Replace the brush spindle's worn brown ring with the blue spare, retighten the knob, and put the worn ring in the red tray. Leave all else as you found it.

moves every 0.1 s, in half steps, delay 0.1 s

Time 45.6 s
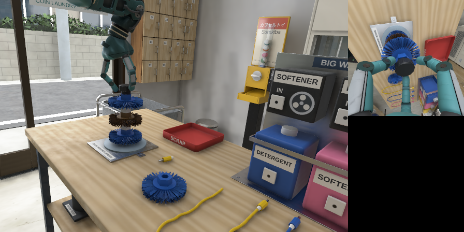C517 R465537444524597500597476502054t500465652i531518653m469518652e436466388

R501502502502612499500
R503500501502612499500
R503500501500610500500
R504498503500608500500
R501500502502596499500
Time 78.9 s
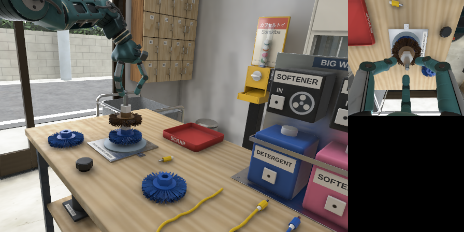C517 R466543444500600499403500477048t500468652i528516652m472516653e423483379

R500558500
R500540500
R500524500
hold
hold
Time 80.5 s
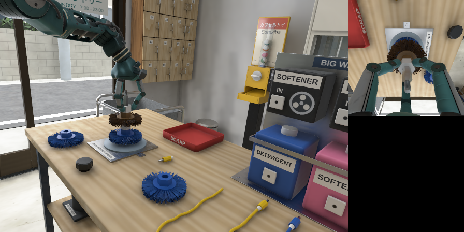C517 R466554444500600500403500477031t500478653i522513653m480512654e423482381

Rt500515492i478487488m521488487
Ri479488489
R500500500m519489489
R500488500m520489489
R500468500i479488489
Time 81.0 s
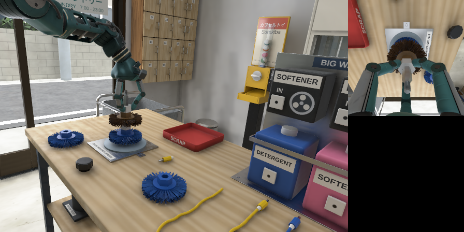C517 R466554444500600500403500477028t500479652i521512652m481511652e423482381

R500450500t500515493m521488488
R500440500i478487488
R500436500t500516492i477487487m523487486
R500436500t500518491i475486486m524486485
R492436493t500520490i473484484m527485483
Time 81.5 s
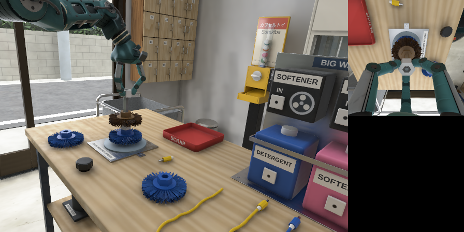C517 R466539444500600500403500477028t500479652i521512652m481511652e423484379

R478434482500496500500
R454452467500492500500m527485483
R432480449498488501500m527485483
R419506438498484501500
R416520437500484500500
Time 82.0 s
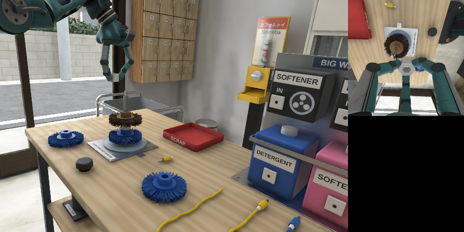C517 R454528435501600500404501470028t500479651i521512652m481511652e417490373

R421532441498484501500
R427548445498486501500
R438566453499488503500
R451582462499490503500
R467592474
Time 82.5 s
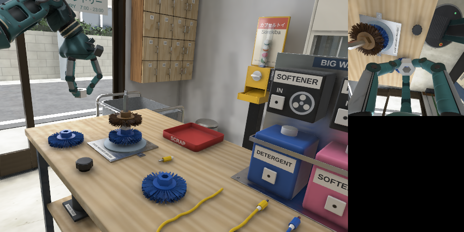C517 R435541420500600500409500458028t500479651i521512652m481511652e406503353

R478602484500496500500
R489604492
R496604497
R500600500
R501590502
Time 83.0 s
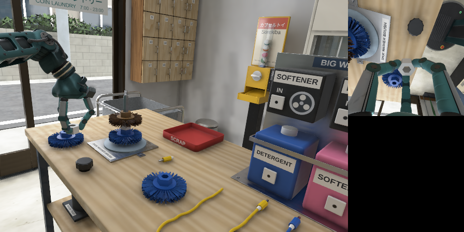C517 R431569417500600499410500456028t500479651i521512652m481511652e403505345

R500574500
R500556500
R500540500
R500526500
R500516500
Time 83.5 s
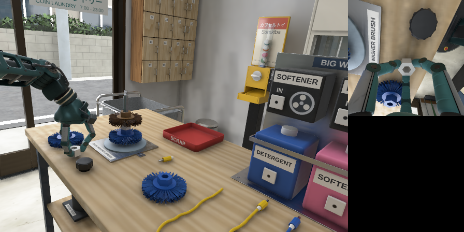C517 R431585417500600500410500456028t500479651i521512652m481511652e404504349

hold
Rm527486483
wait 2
Rt500510496i486492493m514492493
Rt500499500i499500500m501500500
R500500500500502500500i501500500m499500500
Rt500499500i501501500m499501500
Rt500499500i501501500m499501500
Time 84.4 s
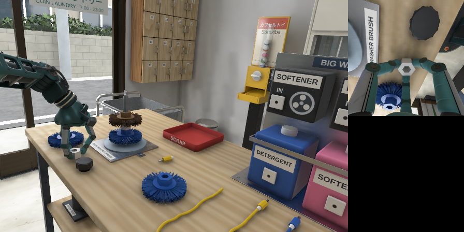C517 R431586417500600500410500456031t500477652i522513652m480512653e404504349

R500498500t500498500i502501500m498501500
R500478500t500491500i507504500m492505500
R500454500500498500500i506503500m493504500
R500428500i503502500
R501410497
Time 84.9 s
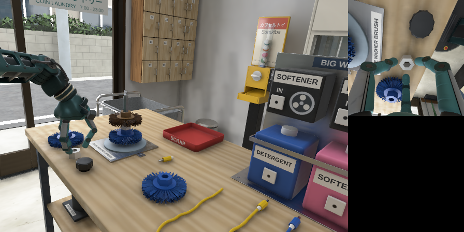C517 R431580417500600500410500456047t500469652i528516653m473516653e404505347

R500400500
R500398500
R504398504
R512400510498502501500
R525406519498506501500
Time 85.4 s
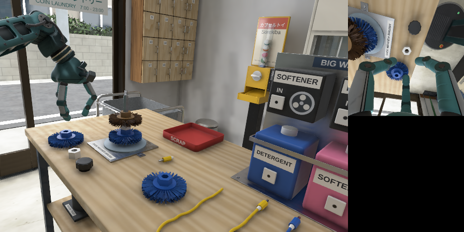C517 R431552418500600500410500456048t500468652i528516653m472516653e403505345

R539412527500508500500
R552424541500510500500
R563440549498512501500
R573458555498514501500
R579472559500514500500
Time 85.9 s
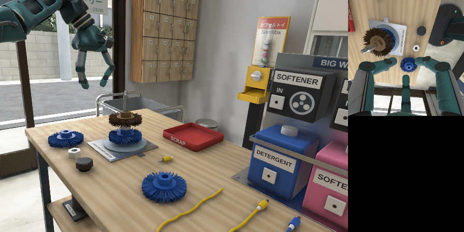C517 R444532428499600500407499464048t500468652i528516653m472516653e410499361

R580482560501516497500
R579494559501516497500
R564520546502512499500
R544546534502508499500
R522562518
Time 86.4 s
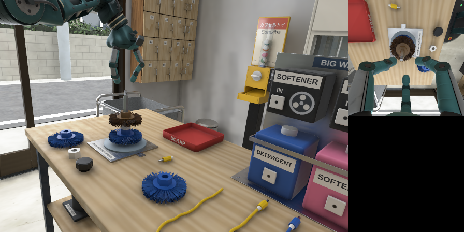C517 R464532442499600499403499476048t500468652i528516653m472516653e421486378

R507568505
R499570498
R497568499
R498566501
R500560500
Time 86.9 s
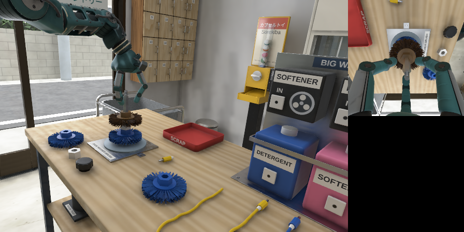C517 R466550444500600500403500477048t500468652i528516653m472516653e423483379

R500548500
R500532500
R500514500
hold
hold
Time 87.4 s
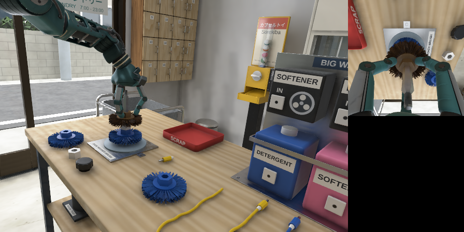C517 R466559444500600500403500477048t500468652i528516653m472516653e424480382

hold
Rt500504501i496497500m505497500
hold
Rt500504500i496497500m505497499
Rt500506500i495497500m505497500
Rt500506500m505497500
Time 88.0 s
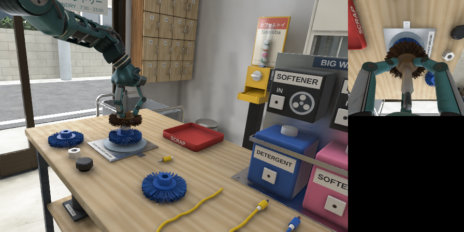C517 R466559444500600500403500477040t500471653i524514653m476514653e424481382

Rt500505500i495497500
Rt500506500i499500500
Rt500501499i498499499m502499499
Rt500508496i488493494m512493494
Rt500516492i478487488m522487488
hold
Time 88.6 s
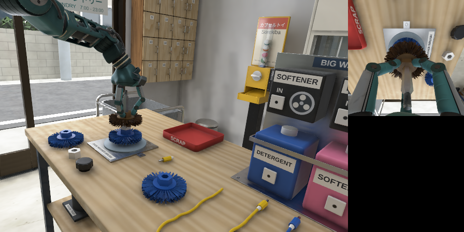C517 R466559444500600500403500477030t500478652i521512652m480512653e424481382

Rt500515494i480489490
R500488500m520489490
R501468502
R500450500
R500438500
R500434500t500516492i478487488m522487487
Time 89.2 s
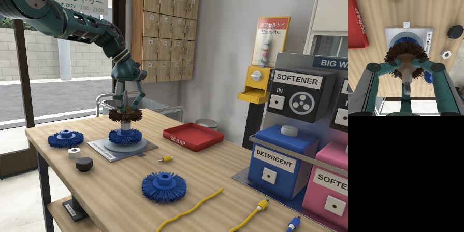C517 R466553444500600500403500477028t500479652i520512652m481511652e423483380

R500434500
R500434500t500518491i475486486m525486485
R500434500t500520490i473485484m527485483
R500434500m527485483
R500432496498502501500m527485483
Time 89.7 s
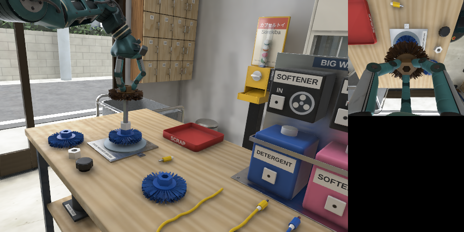C517 R466535444500600500403500477028t500479652i520512652m481511652e423484379

R506440472498506501500
R515458436500510500500
R521480409500514500500
R523494399500514500500
R524506396498516501500
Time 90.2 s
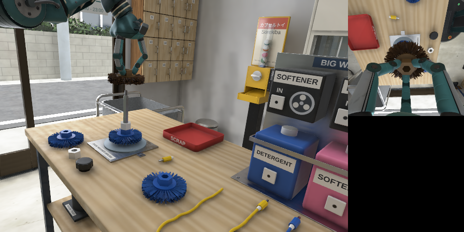C517 R468522432500600500401500484028t500479652i520512652m481511652e424488373

R522514397498516501500
R521528404498514501500
R519548414498514501500
R515570432500512500500
R510586453499508498500
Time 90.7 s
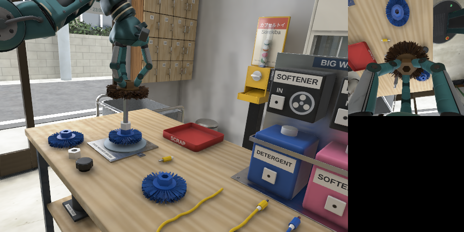C517 R474528405500600500400500498028t500479652i520512652m481511652e422498356

R506598472
R503604487
R501604497500500500500
R500604500
R500598500
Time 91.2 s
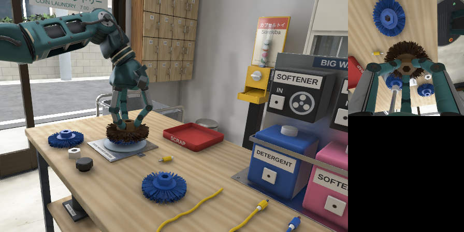C517 R476555398500600500400500502028t500479652i520512652m481511652e418503347

R498590501
R499572503
R500556500
R500538500
R500526500
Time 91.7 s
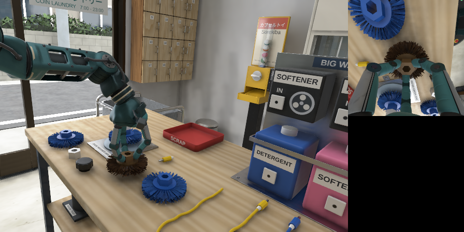C517 R476577398500600500400500502028t500479652i520512652m481511652e419502349

R500516500
hold
Ri473485484m527486484
Ri473486484m527486484
Ri473486484m527486484
Rt500510495i485492493m515492493
Rt500499500i499500500m501500500
R500500500500502500500i501500500m499500500
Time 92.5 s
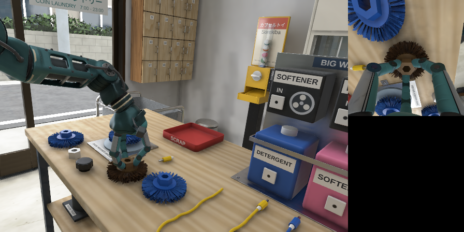C517 R476581398500600500400500502028t500479652i520512652m481511652e420502350

Rt500499500i501501500m499501500
Rt500499500i501501500m499501500
R500502500500502500500t500498500i502501500m498501500
R500488500t500490500i507504500m492504500
R500466500500498500500i507504500
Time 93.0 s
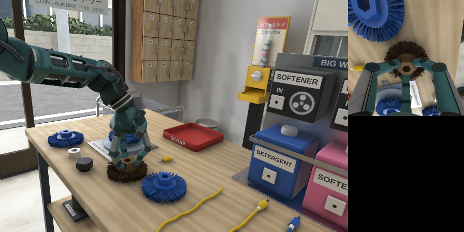C517 R476581398500600500400500503034t500476652i523513653m478513653e420501350

R504442498i505503500
R512420492500500500500
R530422480500506500500
R555450463498514501500
R576472450498518501500
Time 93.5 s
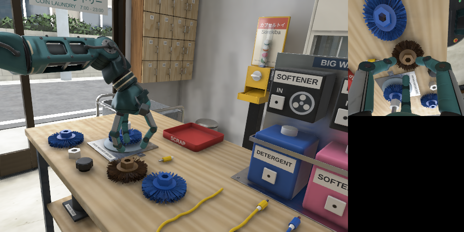C517 R479565396500600500400500504050t500467652i529517653m471517653e418503346

R583484447500518500500
R577490452500518500500
R562492459500514500500
R548492467500510500500
R533494477499508498500
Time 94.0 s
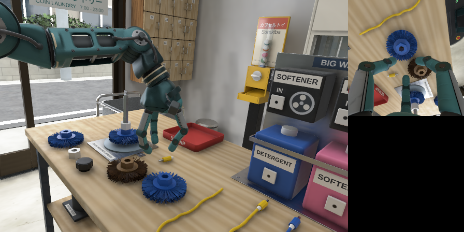C517 R499561383500600500402499520051t500467652i529517653m471517653e429499347

R519496488499506498500
hold
R502500499
hold
hold
R500504500
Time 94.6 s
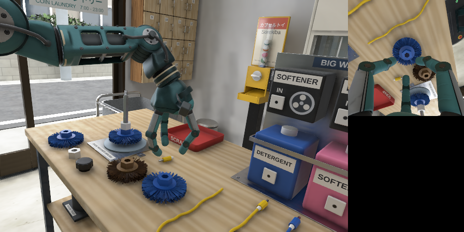C517 R504560380500600500403500524051t500467652i529517653m471517653e432498347

R500518500e500518500
R500532500e500534500
R498536501e500540500
R500526500e500530500
R500512500e500516500
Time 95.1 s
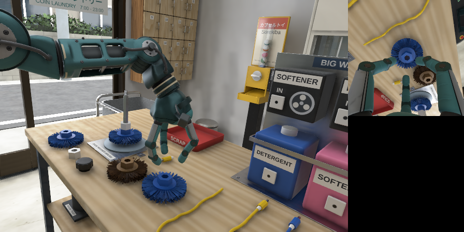C517 R504567380500600500403500524051t500467652i529517653m471517653e432504347

hold
hold
hold
hold
R498512501500518500500t500501500i497498499m503498499
R496524502500536500500t500506498i492495497m509495497
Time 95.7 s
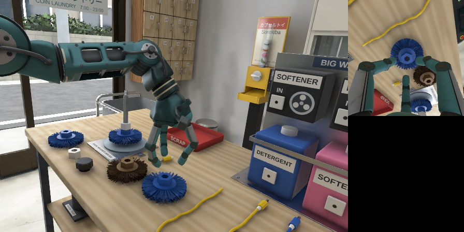C517 R504567380500600500403500524051t500467652i529517653m471517653e432506347

R496532502500544500500t500502500i497498499m503498499
R498536501500544500500t500506499i492496498m508496498
R498538501500528500500t500498501i504502501m496502501
R498538501500510500500i504502502
R498532501i505503502
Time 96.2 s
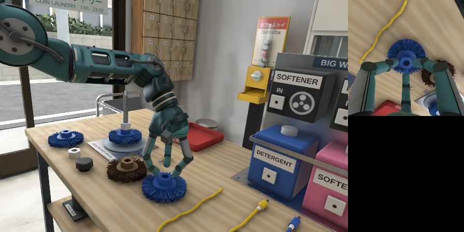C517 R503576380500600500416500555037t500472651i522513651m478513651e437502352

R500522500
R500510500
R500504500
hold
hold
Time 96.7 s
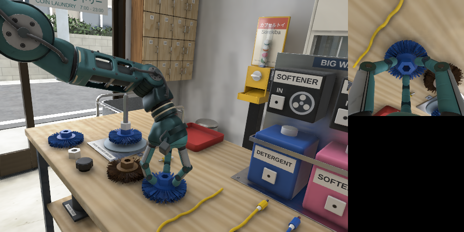C517 R503581380500600500417500556046t500469652i527516653m473516652e439500353

Rt500502501i497498500m501499501
Rt500504501i495497500m503498501
Rt500505500
Rt500506500i495497500m505497500
Rt500506500i495497500m505497500
Rt500506500i495497500m505497500
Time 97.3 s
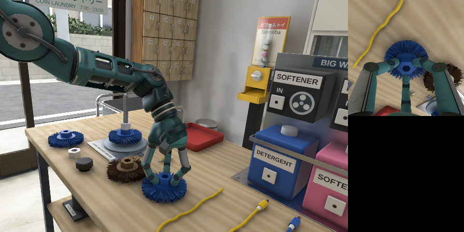C517 R503581380500600500417500556035t500475653i522513653m477513653e439500353

Rt500503500i499500500m505497500
Rt500505498i494497498m506497498
Rt500513494i484491492m516491492
Rt500517492i479488488m520489489
R500498500
R500492500
R500486500
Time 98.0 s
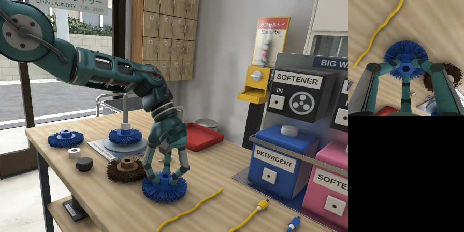C517 R503581380500600500417500556028t500478653i519511652m480511653e438500353

R500486500
R500488500
R500492500t500517492i479488488m520489488
Rt500519491i477486486m523487486
Rt500521489i474485484m525486484
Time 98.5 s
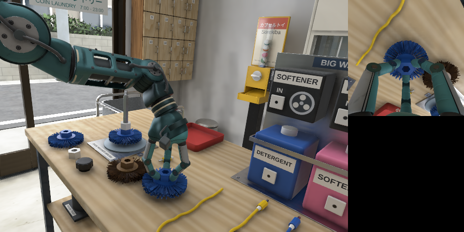C517 R503578380500600500417500555028t500478652i519511652m480511652e437501352

Rt500522489i473484483m526485484
R500498500
R500488500e500488500
R500474500e500472500
R500464500e501462502
R500468500e501464502
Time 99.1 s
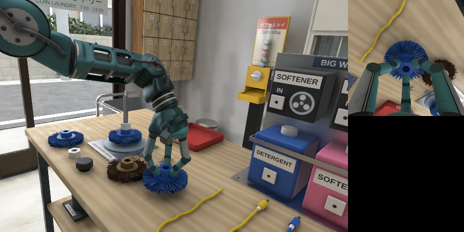C517 R503574380500600500417500556028t500478652i519511652m480511652e437499352

R500480500e501476502
R500492500
hold
hold
hold
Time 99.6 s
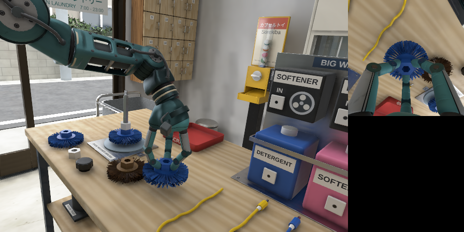C517 R503571380500600500417500556028t500478652i519511652m480511652e438493353

hold
R500476500
R500450500
R498424501
R496406504500498500500
R490398516500494500500
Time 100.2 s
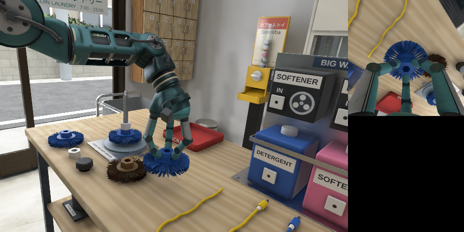C517 R503561380500600500417500556028t500478652i519511652m480511652e435495351

R484402526498490501500
R476408541498486501500
R468418557500480500500
R461436569500474500500
R455452579501470502500
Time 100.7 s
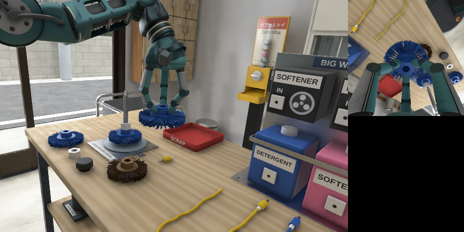C517 R497535389501600500411501546028t500478652i519511652m480511652e434494355

R451466585499470503500
R449476589500468500500
R447484590500466500500
R449486589500466500500
R450486591501468502500
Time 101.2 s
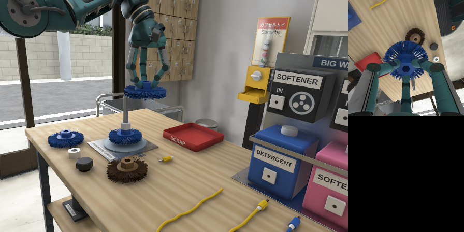C517 R484526413500600499402501517028t500478652i519511652m480511652e430491366

R449486589501468502500
R449486589502468499500
R450490583502468499500
R460504567501474502500
R472520550501482502500
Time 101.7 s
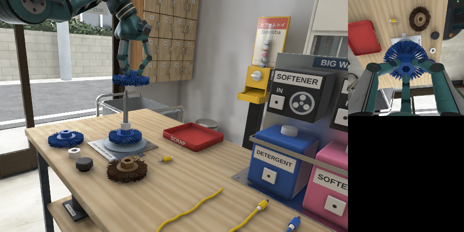C517 R470523437501600499401500487028t500478652i519511652m480511652e425484377

R483528529502490499500m526486484
R494526510502496499500m526486484
R500516500m526486484
Rm526486484
Rm526486484
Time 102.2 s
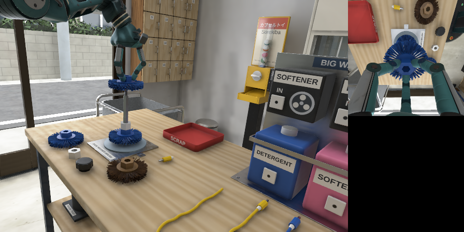C517 R466529444500600500403500477028t500478652i519511652m480511652e423483380

Rm526486484
R499500498m526486484
R499510498m526487484
R498520496500498500500m526487484
R500526496m526487484
R501530497m526487484
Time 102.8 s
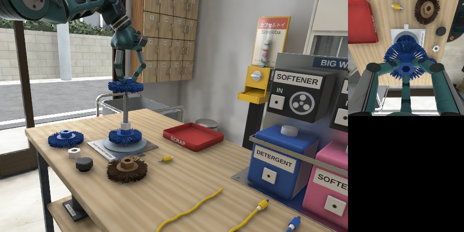C517 R465531444500600500403500477028t500478652i519511652m480511652e423483379

R500532500m526487484
R500536500i474484483m526487484
R500544500i474484483m526487484
R500554500i474484483m526487484
R500556500i474484483m527487484
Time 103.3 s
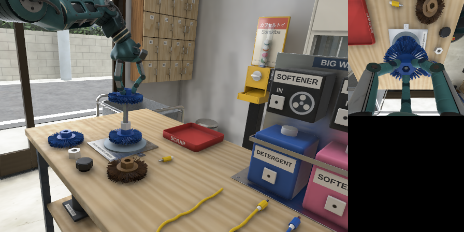C517 R465541443500600500403500477028t500478652i519511652m480511652e423484379

R500554500i474484483m527487484
R500552500i474484483m527487484
R500548500i474484483m527487484
R500536500i474484483m527487484
R500524500i474484483m527487484
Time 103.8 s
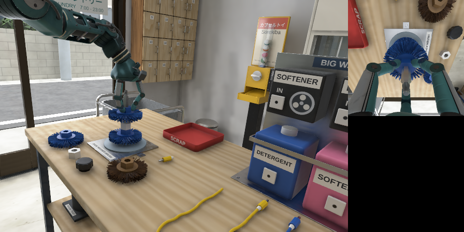C517 R465556443500600500403500477028t500478652i519511652m480511652e423482380

R500510500i474484483m527487484
Ri474484483m527487484
Ri474484483m527487484
Ri474484483m527487484
R500500500t500516492i480487488m521490489
Rt500506498i493495497m507496497
R500500500500498500500t500499500i501500500m499500500
